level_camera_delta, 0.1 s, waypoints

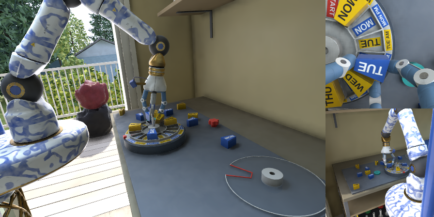R -63 229 720, -21 98 2, 2 -1 100, 43, tips 0 -44 148, 19 8 149, -24 5 151. Base. Camera 318, -3 29 96, 100 10 0

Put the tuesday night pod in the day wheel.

R501510498500499500498t500503500i498497499m498496500 B500500500
